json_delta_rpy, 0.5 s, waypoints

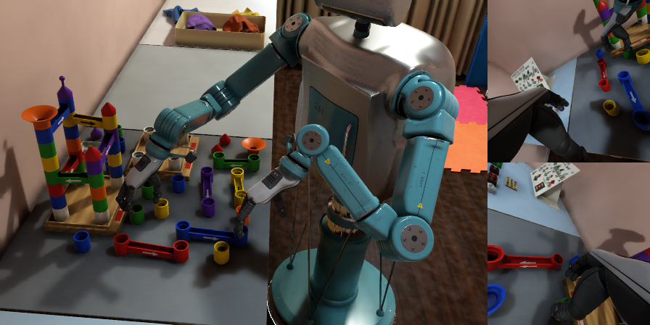R 639 -111 831, 0 0 -100, 99 13 0, 57, tips 15 11 124, 21 82 125, 4 83 125. L 462 167 916, 0 0 -100, -100 0 0, 96, tips 15 12 123, 21 -106 124, 4 -106 125. Base. Camera 960 863 1663, -44 -69 -57, -86 51 4

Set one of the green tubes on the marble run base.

{"right": {"position": {"x": 5.1, "y": -31.3, "z": 3.8}, "rotation": {"roll": 0.0, "pitch": -0.1, "yaw": 22.8}, "thumb": {"thumb_x": 0.1, "thumb_y": -0.4, "thumb_z": 0.0}, "index": {"index_x": 0.0, "index_y": 0.2, "index_z": 0.0}}, "base": {"forward": -0.1, "left": 0.0, "turn_left": 0.0}}
